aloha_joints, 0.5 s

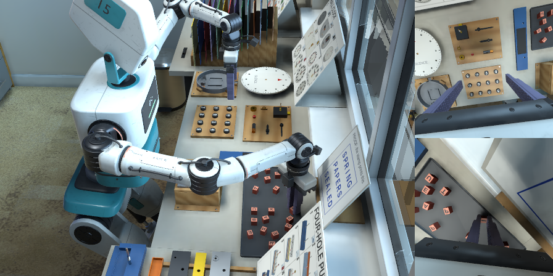R joints 86 14 -88 49 -94 89 -3, 613 -144 788, 0 0 -100, 61 -79 0, 17. L joints 140 65 -125 115 113 -93 44, 380 320 946, 0 0 -100, 0 -100 0, 128. Torso joints 252. Base. Camera 518 -1254 1958, -12 77 -62, 99 12 -5
[2.452, 1.132, -2.181, 2.002, 1.966, -1.621, 0.771, 1.00, 1.501, 0.248, -1.528, 0.854, -1.641, 1.547, -0.056, 0.13, 0.252, 0.000, 0.000, 0.000]

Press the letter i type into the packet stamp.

[2.452, 1.131, -2.180, 2.002, 1.967, -1.621, 0.771, 1.00, 1.560, 0.274, -1.508, 0.920, -1.617, 1.612, -0.052, 0.00, 0.252, 0.000, 0.000, 0.000]
